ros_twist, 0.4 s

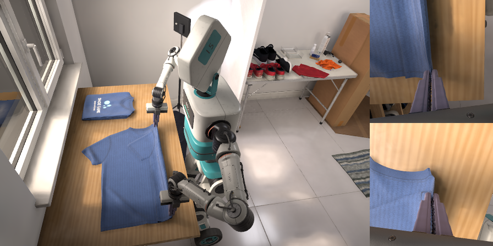R 266 -317 822, 9 0 -100, -100 3 -9, 4. L 280 308 822, 9 0 -100, -100 2 -9, 3. Base. Camera 402 874 1951, -20 -71 -68, -97 23 5

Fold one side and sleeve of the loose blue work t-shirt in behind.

right_twist: {linear: {x: -0.041, y: 0.003, z: -0.060}, angular: {x: 0.00, y: 0.00, z: 0.00}}
right_gripper: {position: 0.001}
left_twist: {linear: {x: -0.040, y: 0.003, z: -0.058}, angular: {x: 0.00, y: 0.00, z: 0.00}}
left_gripper: {position: 0.000}
cmd_vel: {linear: {x: 0.000, y: 0.000}, angular: {z: 0.000}}
